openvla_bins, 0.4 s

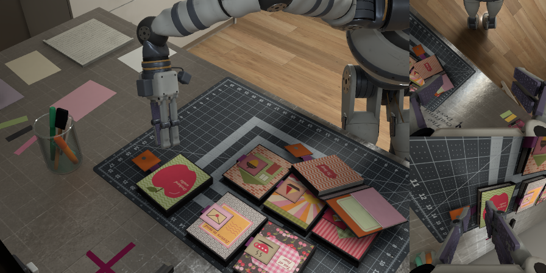R -90 2 1043, 9 97 21, 63 11 -77, 28. L 534 -188 884, 1 73 68, 100 -4 3, 120. Camera 779, -1 -73 -68

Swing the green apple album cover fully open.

136 141 130 113 137 120 60 128 128 128 128 128 128 255
